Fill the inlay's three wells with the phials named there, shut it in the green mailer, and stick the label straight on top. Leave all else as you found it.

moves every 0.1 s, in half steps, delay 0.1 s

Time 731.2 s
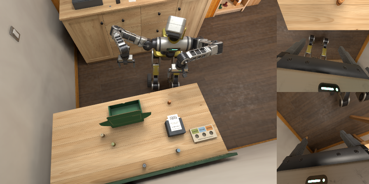C564 R466755433500600500600500498110e444720498 L564741397500600500400500502110e628700428

hold
R500496500 L500496500
R500486500e500486500 L500486500e500486500
R500474500e500472500 L500472500e500472500
R500460500e500460500 L500460500e500460500
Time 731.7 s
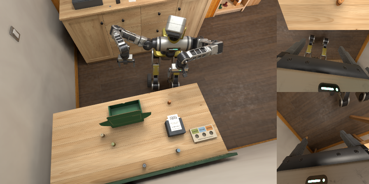C564 R466753433500600500600500498110e444719498 L563739397500600500400500502110e627699428

R500452500e502454499 L500452500e498456501
R500448500e502452499 L500448500e498454501
R500450500e502454499 L500450500e498456501
R500458500e500458500 L500458500e500458500
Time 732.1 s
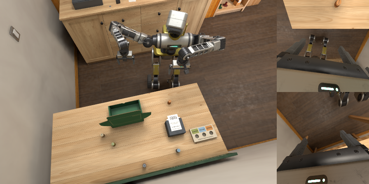C564 R466743433500600500600500498110e444710498 L564729397500600500400500502110e627690428

R500458500e500460500 L500458500e500458500
R500460500e500460500 L500462500e500458500
R500460500e500460500 L500462500e500460500
R500462500e500460500 L500462500e500460500
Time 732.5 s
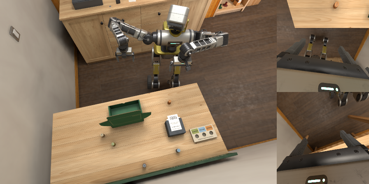C564 R466734433500600500600500498110e444701498 L564720397500600500400500502110e627681428

R500458500e500460500 L500458500e500460500
R500460500e500460500 L500460500e500460500
R500462500e500460500 L500460500e500460500
R500462500e500460500 L500462500e502460499
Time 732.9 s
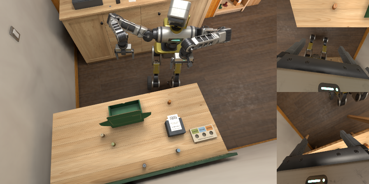C564 R466725433500600500600500498110e444692498 L564711397500600500400500502110e627672428

R500464500e498462501 L500466500e502460499
R500474500e498468501 L500476500e502464496
R500488500 L500488500
hold
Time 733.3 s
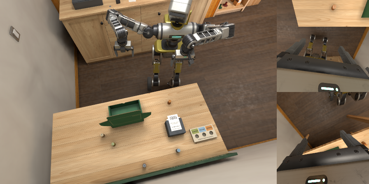C564 R466719433500600500600500498110e444684498 L563705397500600500400500502110e628664428

hold
hold
hold
L496522482491500501500
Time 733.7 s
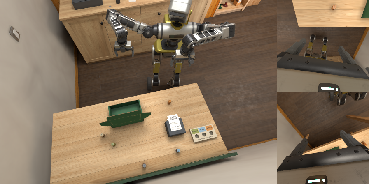C564 R466719433500600500600500498110e444684499 L564705397500600500400500502110e628663428

L489548460481502500492
L485576437471502499500
L479590424465502500471
L478598418461502501500e484522482
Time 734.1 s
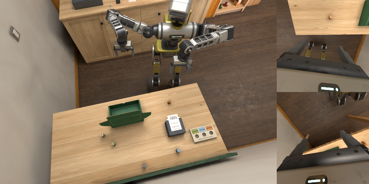C564 R466719433500600500600500498110e444684499 L561717387500599485400501503089e627666425

L476598416461502501478e477524481
L476598419461502501500e471530480
L476598419459500502492e464536480
L477600425460498504500e458538481
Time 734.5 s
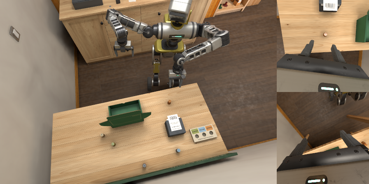C564 R466719433500600500600500498110e444684499 L556738370500591458400502503051e623672421

L479598435465498505500
L485584457476498503500
L494564478487500501500
L498536492
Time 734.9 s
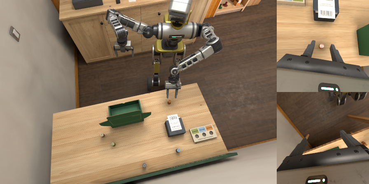C564 R466719433500600500600500498110e444684499 L553757358499580440400501502051e614681417

L499512498498500501500
hold
hold
hold
L498532497
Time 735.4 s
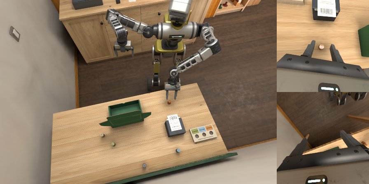C564 R466719433500600500600500498110e444684499 L553760358499579438400500502051e613684416

L499564494
L500572496e494554483
L501554497
L500530500
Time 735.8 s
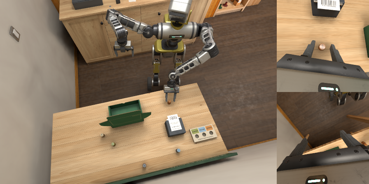C564 R466719433500600500600500498110e444684499 L552770357499579439400500502051e612691414

L500510500500500500464
hold
L500500500
hold
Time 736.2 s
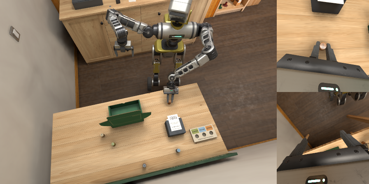C564 R466719433500600500600500498110e444684499 L552774357499579439400500502021e611694413

L500494500
L500470500500500500492
L504442500
L525432499500498500500
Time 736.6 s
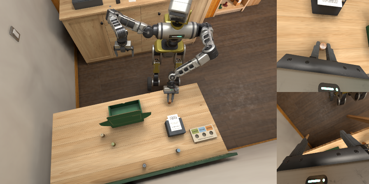C564 R466719433500600500600500498110e444684499 L553770357499579439400500502021e612693413

L550436497500496500500e548454510
L587452496500494500500e574454513
L617470496500492500500e592462516
L632482497500488500500e603474519
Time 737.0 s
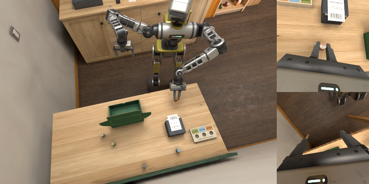C564 R466719433500600500600500498110e444684499 L566758356501579438400500499021e623683415

L634488500500486500500e613498520
L632490505500488500500e614508526
L634496507502488499500e617522534
L634498507499488498500e611524542
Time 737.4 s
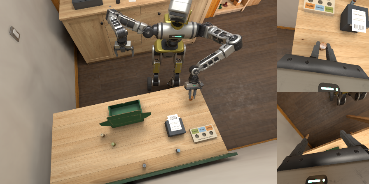C564 R466719433500600500600500498110e444684499 L595755357506579439400499490021e646681420

L633504510500488500500e610538550
L631504511500490500500e605538560
L627506511502492499500e596546565
L605504511
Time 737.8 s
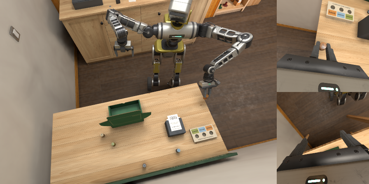C564 R466719433500600500600500498110e444684499 L623756359510579439402500483021e670688431

L575502508
L540502504
hold
hold
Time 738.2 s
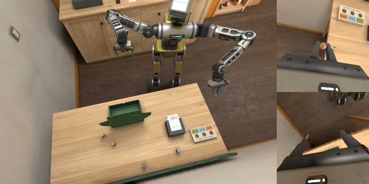C564 R466719433500600500600500498110e444684498 L636756361511579440402500482021e681694441

hold
hold
B500500499
B496500489
L500498500 B490500472
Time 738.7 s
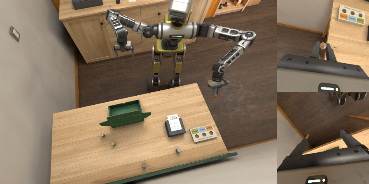C564 R466719433500600500600500498110e444684499 L636756361511579440402500482021e681694441

L498496501 B483501454
R498500504 L497496502 B479501444
R499500503 B479501442
B482501450
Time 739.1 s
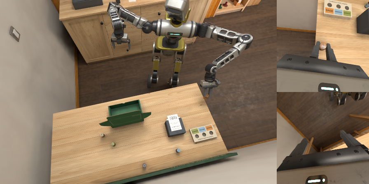C564 R459719455500600500599500484110e445684519 L617756360503579439400500495021e674694434

L499502498498500501500 B488501465
L502502499 B495500483
B499500489
R500500496 L503500498 B501500480
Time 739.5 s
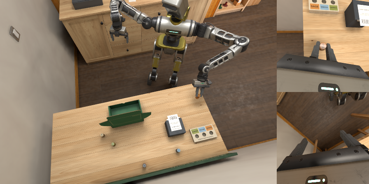C564 R456719470500600500597500476110e449684539 L604756361497579438400500504021e667694428

R500500500 L500498500 B501500463
B500500449
L496500500 B500500438
R499500503 B500500431
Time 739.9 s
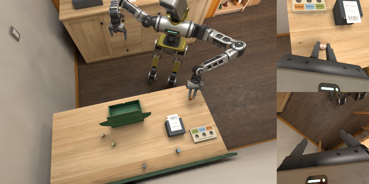C564 R452719483500600500593500464110e452684550 L587756357490579439401500516021e659694419

L497500499 B500500427
B499500428
B500500434
B500500443
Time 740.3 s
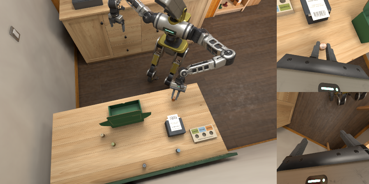C564 R449719509500600500584500446110e463684573 L554756357477579443407500536021e637694402

L502500499 B500500454
B500500468
L504500500 B500500484
R500500496
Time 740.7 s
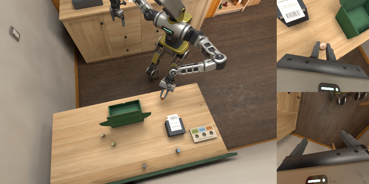C564 R450719523500600500577500436110e473684588 L535756360471579446412500547021e622694394

hold
hold
hold
L525500480500496500500
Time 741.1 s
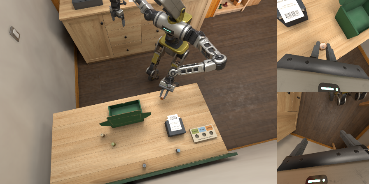C564 R450719523500600500577500436110e474684588 L536756360470579446412500548021e622694394

L552500459500490500500
L580500439500486500500
L595500425500484500500
L604500417500482500500
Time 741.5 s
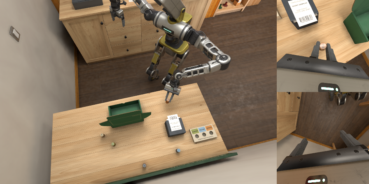C564 R450719523500600500577500436110e474684588 L548756350474579444409500541021e629697395

L606500416500480500500
L604502417500480500500
L603504416499482498500
L603506416499482498500
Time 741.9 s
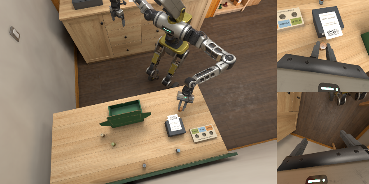C564 R450719523500600500577500436110e474684588 L570757333482579441404499528021e641703400

L600506415500482500500
L600504415500484500500
L603506416499484498500e501502502
L605506419499484498500e493498497
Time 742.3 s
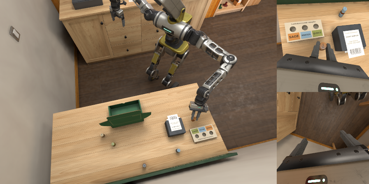C564 R450719523500600500577500436110e474684588 L592758315490579440401500516021e645706402

L606506423500484500500e486498492
L607512430500486500500e481504488
L601518438499488498500e474508485
L574530457499490498500e477514489
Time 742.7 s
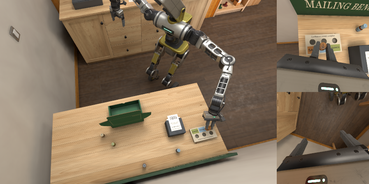C564 R450719523500600500577500436110e474684588 L615760299497579439400500505021e642706400

L544536476e480514491
L520526490e489508493
L505510497
hold
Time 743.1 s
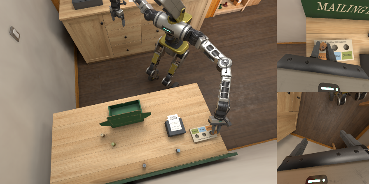C564 R450719523500600500577500436110e474684588 L624766294499579439400500502021e638708398

hold
hold
L498502501
L494506501503500501500
L491508501504500500500
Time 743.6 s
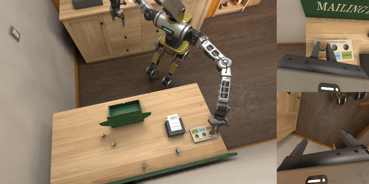C564 R450719523500600500577500436110e474684588 L624766295499579439400500502021e638708398

L493510500
L496510500
L500512500
L500512500
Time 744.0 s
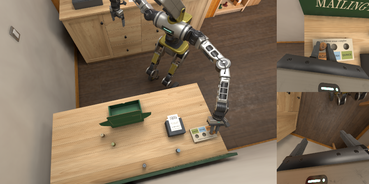C564 R450719523500600500577500436110e474684588 L622768295499580440400501502021e636709397

L500514500
L500510500
L501510502
L500512500
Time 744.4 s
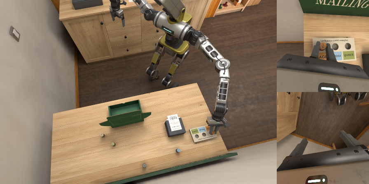C564 R450719523500600500577500436110e474684588 L622771295499580440400501502021e636710397

L500510500
L500506500
hold
hold
L500502500503500501521
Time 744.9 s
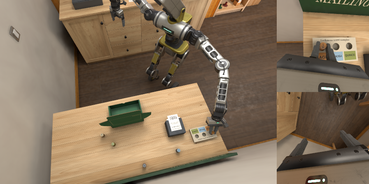C564 R450719523500600500577500436110e474684588 L622773295499580440400500502021e636711396

hold
L500500500500500500500
L500482500
L500458500
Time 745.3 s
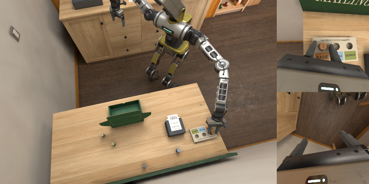C564 R450719523500600500577500436110e474684588 L623773295499581441400500502042e635711396

L497430502
L491408505
L481396514500500500503e518460515
L471392525500500500505e520464514
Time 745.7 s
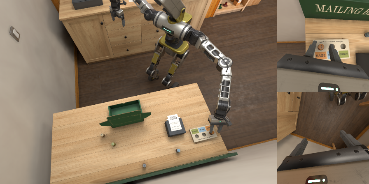C564 R450719523500600500577500436110e474684588 L622759295499580440400500502042e638707398

L465394535e521470515
L463396539502500499503
L464398545
L466398551
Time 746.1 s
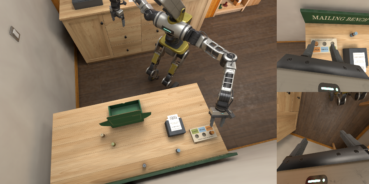C564 R450719523500600500577500436110e474684588 L615737302499580441400501502050e642700401

L469404557
L470408558
L476422552
L483440541500500500500
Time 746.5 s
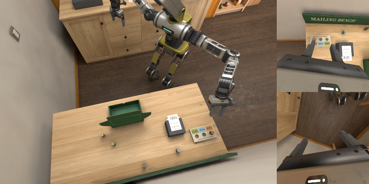C564 R450719523500600500577500436110e474684588 L608716314499580441400501502050e645696404

L490466525
L495486510
hold
hold
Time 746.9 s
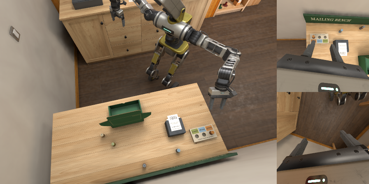C564 R450719523500600500577500436110e474684588 L606707320499580441400501502050e645694404

hold
B504500496
B513500486
B527499472
L493502497 B540499459
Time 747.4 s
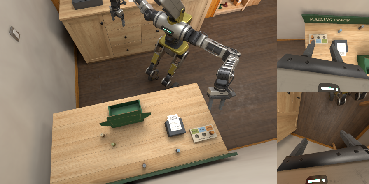C564 R449719524499600500575500434110e473684588 L602707318498580441400500504050e642694401

R497502499 B551498448
L494502499 B558497439
B562496434
L496500500 B564496433
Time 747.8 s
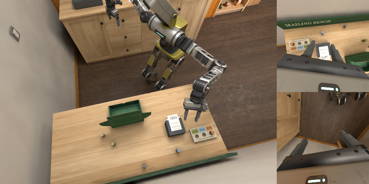C564 R438719526499600500565500424110e472684587 L559707300489580442402500518050e611694378

B562496435
B557497440
L503498501 B549497448
B538498459
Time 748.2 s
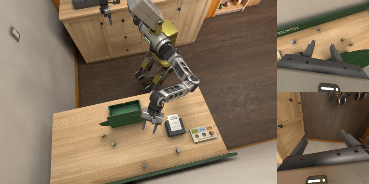C564 R425719533500600500549500413110e470684586 L499707288479581445407501537050e566694354

L504498500 B526499472
B513500486
R502498499 L509498499 B507500501
B513500516
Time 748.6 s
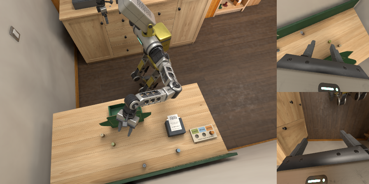C564 R419719537500600500541500409110e469684585 L471707286474581447411501545050e543694346

B527501531
L495504496 B541502543
R495502496 B552502553
R498500497 L502502499 B560503561
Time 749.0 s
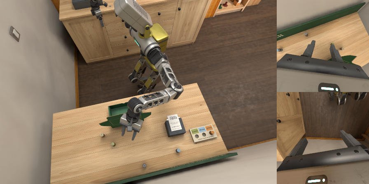C564 R405719524499600500548500412110e451684576 L478707279478580445407501538050e545694343

B564504566
B565504567
B562504565
B557503560
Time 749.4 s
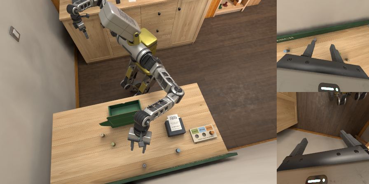C564 R374719488500600500564500423110e409684548 L493707261489580442402501520050e547694337

B549503552
B538502541
B526501528
R503500505 L501498502 B513500514
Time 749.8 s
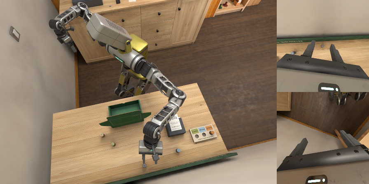C564 R355719454500600500575500434110e380684519 L508707248498581441400501504050e549694332

L497498502
hold
hold
hold
